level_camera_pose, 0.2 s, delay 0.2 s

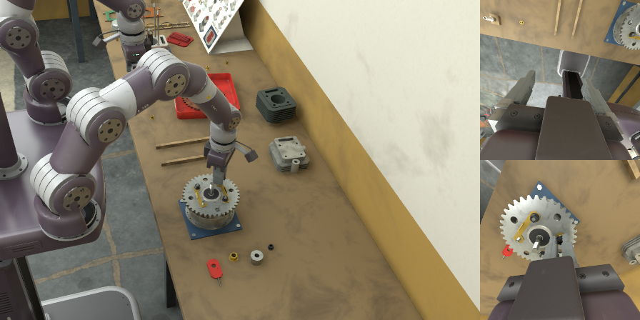R 35 1081 1052, -1 100 0, 32 0 95, 12. L -213 888 1225, 0 100 1, 32 1 -95, 94. Base. Camera 1199, 6 69 72, 100 -9 0
R509770513499600500532500595012 L447722556500600501532501405094 B500500500

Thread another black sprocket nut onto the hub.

R509772513499600500533500595000
